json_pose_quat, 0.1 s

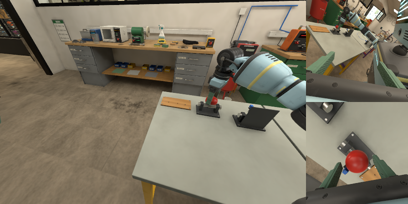R 618 -406 93, 1 1 -100, -55 84 0, 77. L 341 233 314, 5 -97 -24, -91 -14 38, 110. Base. Camera 213 -16 433, 78 -14 -61, -18 -98 0
{"right": {"position": [0.618, -0.406, 0.093], "rotation": [0.005, -0.285, 0.958, 0.003], "gripper": 0.077}, "left": {"position": [0.341, 0.233, 0.314], "rotation": [0.507, 0.668, -0.414, 0.353], "gripper": 0.110}, "base": [0.000, 0.000, 0.000]}

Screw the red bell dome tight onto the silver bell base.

{"right": {"position": [0.619, -0.405, 0.095], "rotation": [0.004, -0.284, 0.959, 0.004], "gripper": 0.080}}
